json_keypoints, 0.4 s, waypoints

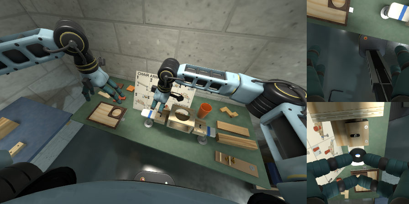R 444 14 262, 2 11 -99, -96 29 1, 12, tips 19 -14 109, 19 14 109, -19 6 108, -19 -7 108. L 388 240 372, 0 0 -100, 0 -100 0, 112, tips 19 66 131, 19 -66 131, -19 -66 131, -19 66 131. Base. Camera 129 10 694, 62 6 -79, 11 -99 0
{"right": {"points": [441.5, 0.3, 381.1, 459.7, 9.2, 261.8, 428.9, 18.7, 262.1], "thumb": [18.5, -14.2, 109.0], "index": [18.6, 14.3, 109.0], "middle": [-18.6, 6.1, 108.0], "ring": [-18.6, -6.8, 107.7]}, "left": {"points": [388.3, 240.6, 492.1, 388.2, 174.6, 372.2, 388.0, 306.3, 372.1], "thumb": [18.6, 66.1, 131.0], "index": [18.6, -66.1, 131.1], "middle": [-18.6, -66.1, 131.1], "ring": [-18.6, 66.1, 131.0]}, "base": [0.0, 0.0, 0.000]}

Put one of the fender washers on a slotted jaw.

{"right": {"points": [445.4, 12.9, 316.9, 458.3, 26.0, 197.9, 438.8, 30.2, 197.9], "thumb": [18.5, -11.6, 107.6], "index": [18.6, 10.1, 106.6], "middle": [-18.6, 4.0, 106.6], "ring": [-18.6, -5.1, 106.4]}, "left": {"points": [388.3, 239.9, 492.2, 388.1, 173.9, 372.3, 388.0, 305.6, 372.1]}}
